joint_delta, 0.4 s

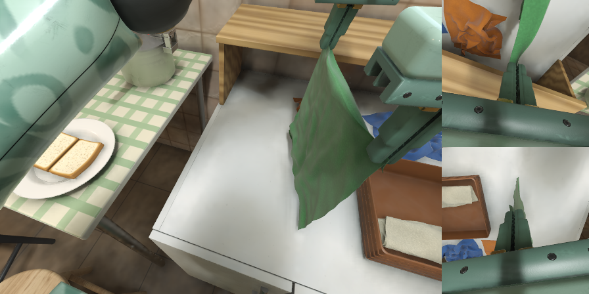R joints 146 32 -92 117 -91 112 -143, 419 -99 282, -1 0 -100, -20 98 1, 2. L joints 131 -11 -88 41 135 -121 105, 660 -41 283, 22 5 -97, -21 98 0, 2. Torso joints 128. Base. Head 19 52. Camera 243 24 449, 58 20 -79, 32 -95 0

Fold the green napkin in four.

R476470503506492472544501 L485559492602486524527501 B500500500
